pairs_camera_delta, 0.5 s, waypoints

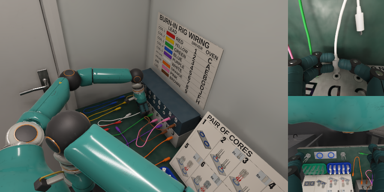R -138 238 503, -5 76 65, -52 -57 63, 126, tips 0 -75 146, 12 74 147, -12 74 147. L -8 89 1145, 13 79 60, -43 -50 76, 5, tips 0 12 129, 12 -10 130, -12 -10 130. Base. Camera 840, 6 -76 -64

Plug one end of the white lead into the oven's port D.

R: position x=+0 y=+0 z=+0 rotation rx=-0.1 ry=-0.2 rz=+0.2 | L: position x=+11 y=-3 z=+5 rotation rx=+0.8 ry=+0.5 rz=-0.2 grip=-5 thumb thumb_x=+0 thumb_y=-10 thumb_z=-6 index index_x=+0 index_y=+8 index_z=-4 middle middle_x=+0 middle_y=+10 middle_z=-5 | base forward=+0 left=+0 turn_left=+0.0
